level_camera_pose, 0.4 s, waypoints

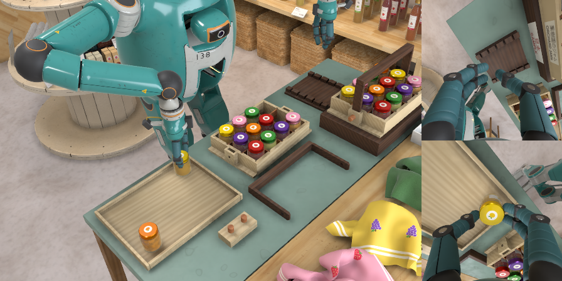R -152 841 928, 1 100 3, 1 -3 100, 39, tips 0 -29 145, 12 27 147, -12 26 147. L 298 750 1323, -1 100 1, 20 1 -98, 12, tips 0 15 146, 12 -14 147, -12 -14 146. Base. Camera 1711, -5 65 76, 100 8 0
R462710482501600503501497600039t500500500i500500500m500500500 L574688581499600501520501402012t500500500i500500500m500500500 B500500500

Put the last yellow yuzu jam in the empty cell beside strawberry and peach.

R462699482501600503501497600024t500520494i500484496m500486496 Li500501500m500501500
